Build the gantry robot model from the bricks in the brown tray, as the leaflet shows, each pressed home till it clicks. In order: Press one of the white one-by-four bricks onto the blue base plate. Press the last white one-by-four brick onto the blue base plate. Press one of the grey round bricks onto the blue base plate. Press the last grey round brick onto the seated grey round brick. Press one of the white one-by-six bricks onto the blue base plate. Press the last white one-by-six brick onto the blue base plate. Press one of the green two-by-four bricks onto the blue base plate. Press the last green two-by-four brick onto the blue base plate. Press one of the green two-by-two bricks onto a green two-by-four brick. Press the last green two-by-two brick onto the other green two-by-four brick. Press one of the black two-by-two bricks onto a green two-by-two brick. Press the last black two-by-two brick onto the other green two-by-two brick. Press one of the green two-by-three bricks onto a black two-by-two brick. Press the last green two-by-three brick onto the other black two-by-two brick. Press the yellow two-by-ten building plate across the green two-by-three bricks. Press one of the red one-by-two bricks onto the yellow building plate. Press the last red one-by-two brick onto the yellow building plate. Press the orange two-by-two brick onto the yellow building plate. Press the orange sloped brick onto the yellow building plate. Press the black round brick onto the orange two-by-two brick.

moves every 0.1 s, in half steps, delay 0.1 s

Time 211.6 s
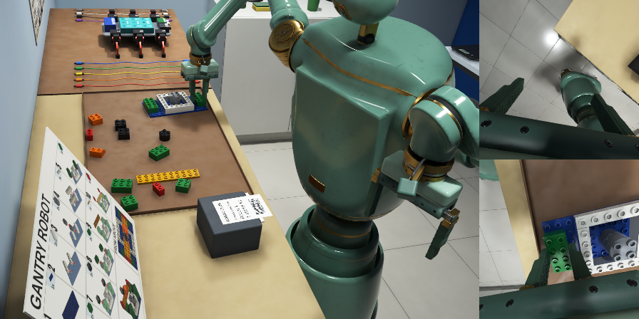C534 R485680593501600501409501458030e532579621 L580629392500600500434500575110e649596382

R500500500500500500505
hold
hold
R502488500
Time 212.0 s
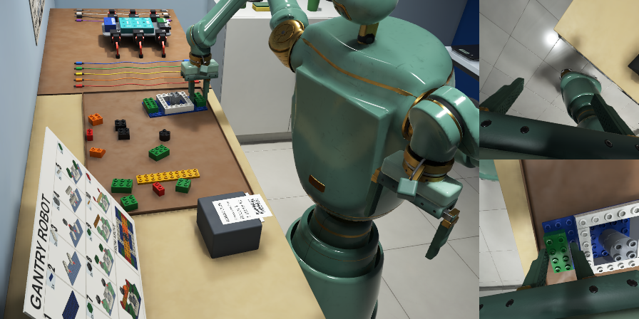C534 R485680593501600501409501458035e532580621 L580629392500600500434500575110e649596382

R502458500498500498500
R500438490498502498500
R493448464498506500500
R484466432500510500512
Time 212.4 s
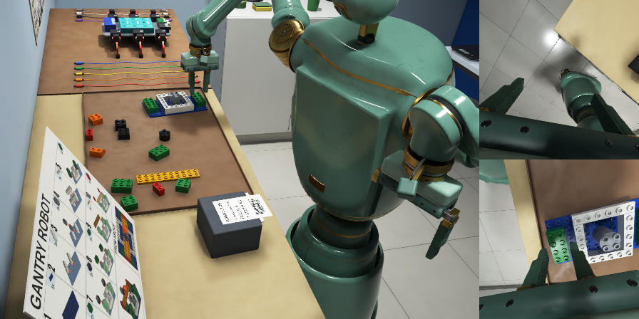C534 R484671591501600500409501459035e535576620 L580629392500600500434500575110e649596382

R476482398500514500500
R477492374498518500500e408524483
R480502366498520500500e394546480
R484506369498520500500e390566477
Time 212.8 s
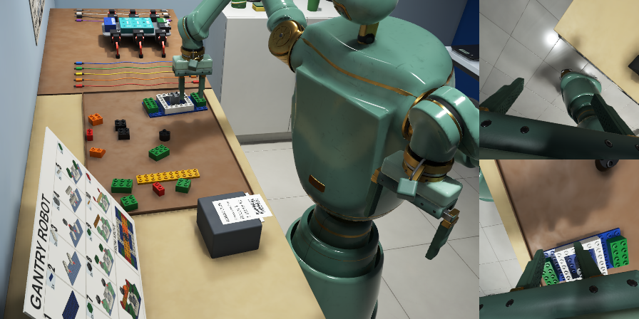C534 R479668568501600500405501469047e522576617 L580629392500600500434501575110e649596382

R489508386498518500500
R493506399498516500500
R498506412498514500500
R499504431498512500500e453708469
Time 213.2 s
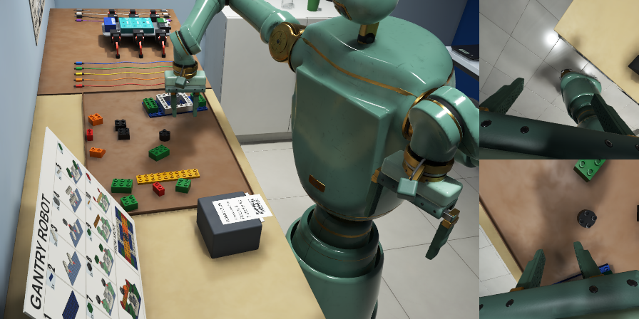C534 R477669544501600501402502481047e500594612 L580629392500600500434501575110e649595382

R497504440500512500500e463682450
R495502438500508502500e462616434
R500502433502508502500e458570429
R505504409502514500500e449556405
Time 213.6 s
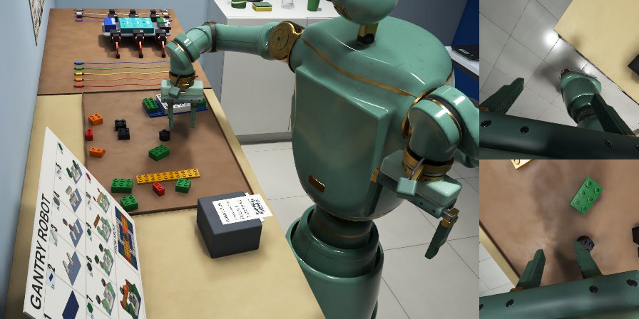C534 R476670531501600500401501489047e491629602 L580629392500600500434500575110e649596382

R506506383500518500500e443546379
R510506372500518502500e447532370
R516506371500520502500e457520370
R522506374500520500500e469512372
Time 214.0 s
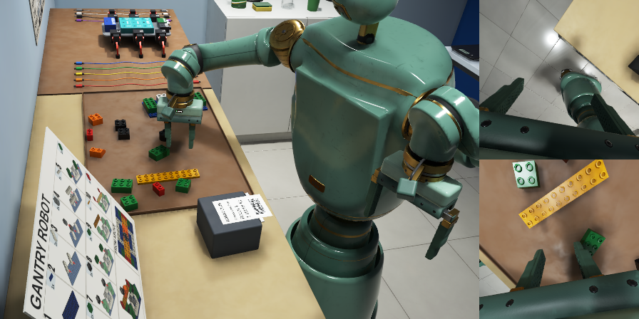C534 R478672503500600501400500503047e477640571 L580629392501600500434501575110e649596382

R524506382498520500500e484510381
R522506406498516502500e495510407
R517506432498512500500
R511506465498506500500
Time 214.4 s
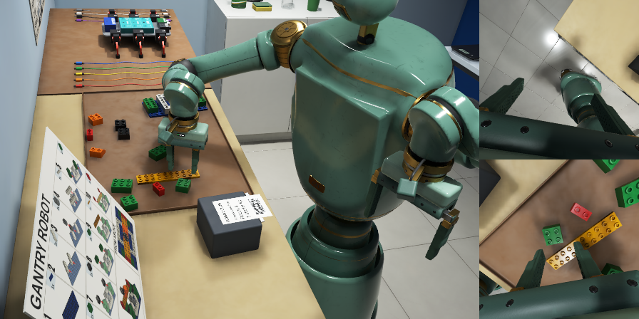C534 R482673483500600501401499514047e475641552 L580629391501600500434501575110e649596382

hold
hold
hold
R500516502
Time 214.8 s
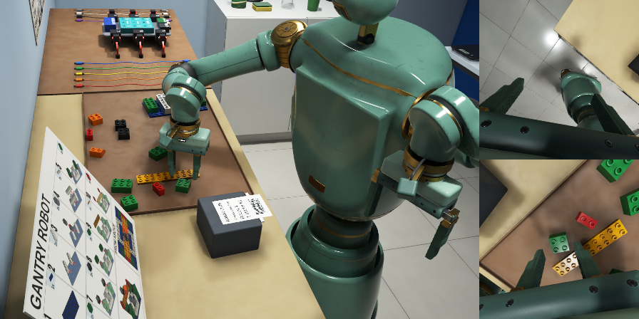C534 R483674480500600500401500516047e475641548 L580629392500600500434500575110e649596382

R498530502500498500500
R498532502
R500528502
R502518500
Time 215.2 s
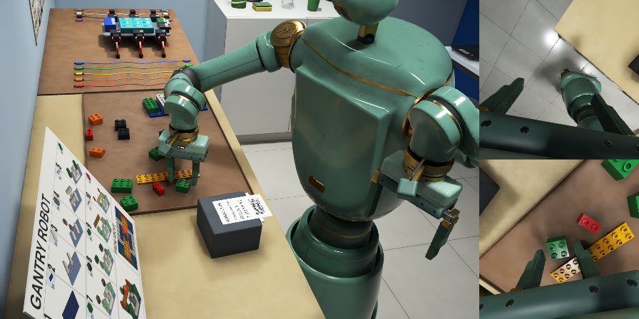C534 R482680480500600500401500515047e477645549 L580629392500600500434500575110e649596382

R502510500
hold
hold
hold
R500500500500500500460
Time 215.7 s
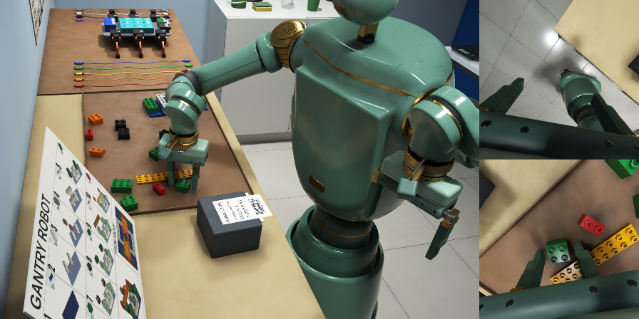C534 R482682480500600500401500515047e478648549 L580629392500600500434500575110e649596382

R500500500500500500460
R502498500500500500466
hold
hold
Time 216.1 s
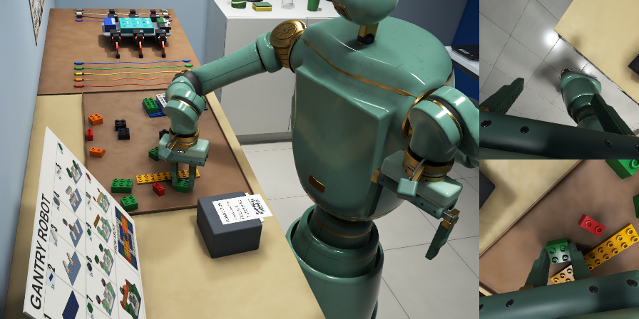C534 R483682480500600500401500515031e478648549 L580629392500600500434500575110e649596382

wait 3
R500484502
R499468506e492480500
R492470523500496500500
R483480546500490500500
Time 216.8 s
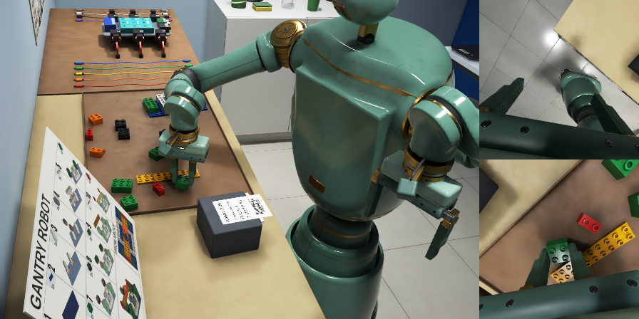C534 R482679481500600500401500515030e477645549 L580629392500600500434500575110e649596382

R472486574500486500500e493476578
R465486597500484500500
R463486611500482500500
R461488613500480500500
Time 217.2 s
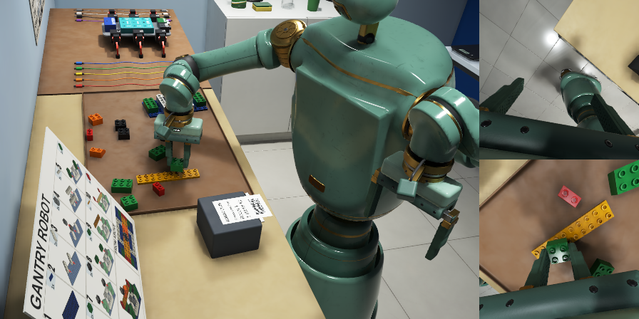C534 R477675496499600500400499505030e476641565 L580629392500600500434500575110e649596382

R459490612500480500500e533482604
R459492612502480500500e538476599
R460496615502480500500e545468598
R461496613500480500500e550456593
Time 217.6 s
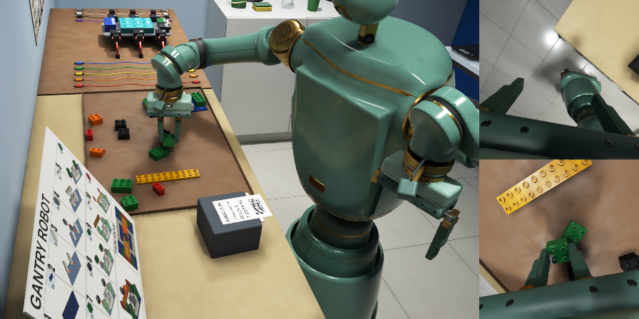C534 R468673520500600499400500490030e483636588 L580629392500600500434500575110e649596382

R461498609500482500500
R464498607502484500500e546392580
R466498595502482502500e536336558
R466494583500482502500e528330526
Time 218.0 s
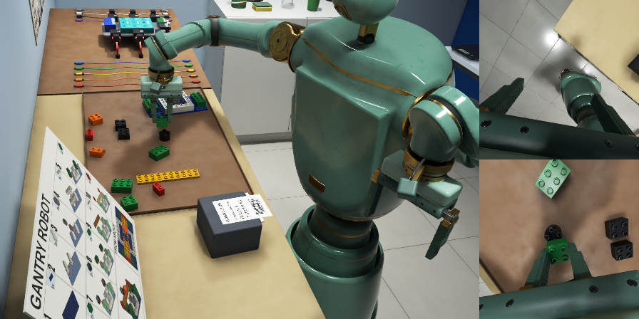C534 R461672543501600500403501477030e494621607 L580629392500600500434500575110e649596382

R466492581500484502500e530374512
R467494591500484502500e535420511
R465496599500482502500
R469498588500484502500
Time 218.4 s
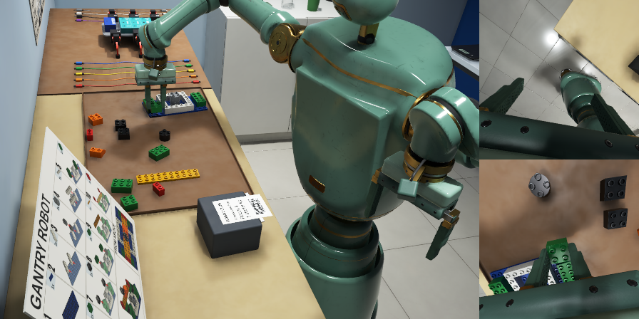C534 R452671565500600500407500463030e502591612 L580629392500600500434500575110e649596382

R480500561502488500500
R490500531502494500500
hold
hold
